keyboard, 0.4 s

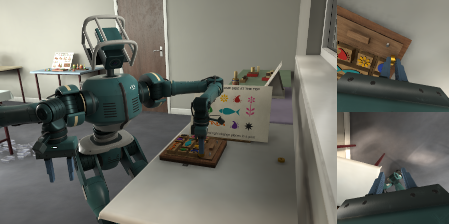R -339 412 745, -1 100 0, -99 -1 -12, 46. L 125 517 1122, 0 100 -1, -21 -1 -98, 13. Base. Camera 580, -1 29 96, 100 4 0

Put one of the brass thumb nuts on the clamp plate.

L> r19 q1 x13
